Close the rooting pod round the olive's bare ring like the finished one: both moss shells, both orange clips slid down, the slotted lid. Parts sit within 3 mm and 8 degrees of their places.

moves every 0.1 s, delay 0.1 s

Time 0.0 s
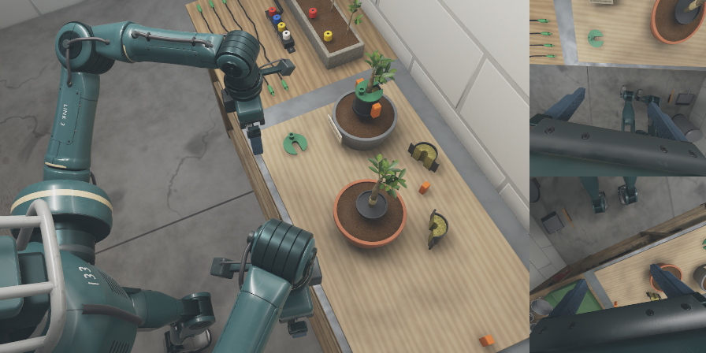C562 R495676288500600500481500598110e459634224 L477692378500600499519499402110e404645396

hold
B501500503
B504499510
B507497520
B511496530
B514495539
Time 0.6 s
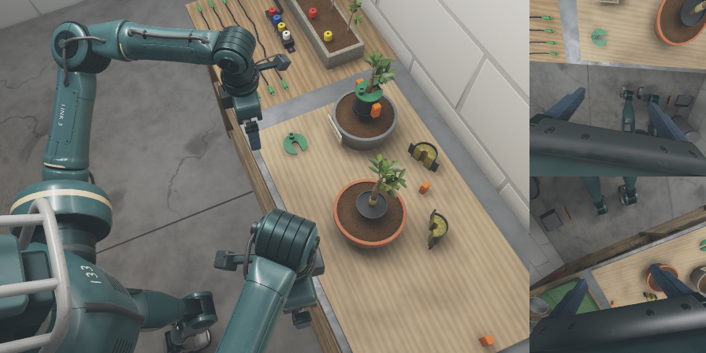C562 R497676292500600501477500597110e462634226 L475692382500600499523499403110e402645396

B518494548
B521493556
B524492564
B526492570
B527491574
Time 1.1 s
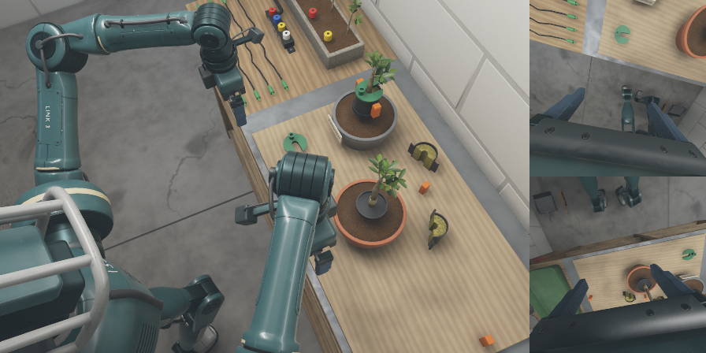C562 R503676314500600501458500591110e481634241 L463692398500600499542499409110e390645397

B529491577
B530491581
B531491582
B530491581
B530491580
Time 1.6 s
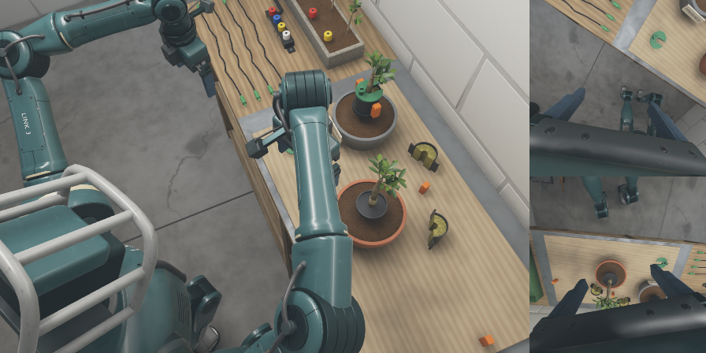C562 R503676347500600500434500575110e503634270 L441692416500600499567499425110e371645394

B529491578
B528491575
B526492569
B524492564
B520493556
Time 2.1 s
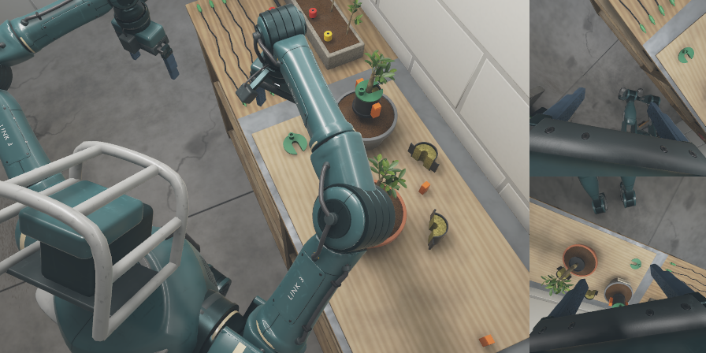C562 R495676377500600500416500554110e517634304 L417692426501600499584499447110e355645386

B517494549
B514495539
B511496530
B508497520
B504499510
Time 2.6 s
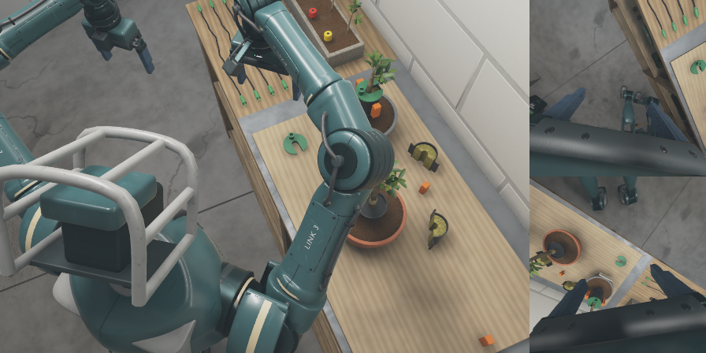C562 R487676393500600500408500540110e519634326 L402692429501600499592499460110e346645378

hold
hold
hold
hold
hold
hold
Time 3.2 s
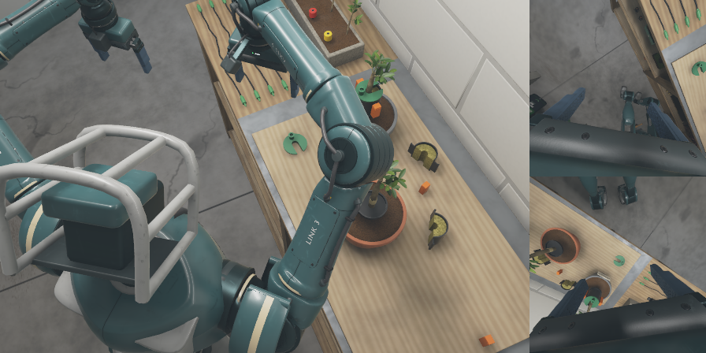C562 R486676394500600500408500539110e520634328 L401692429501600499592499461110e346645378

R500501500 L500501500
R500505500e500505500 L500505500e500505500
R500512500e500513500 L500512500e500513500
R500520500e500520500 L500520500e500520500
R500525500e501523500 L500525500e499523500
R500528500e502523500 L500528500e499524500
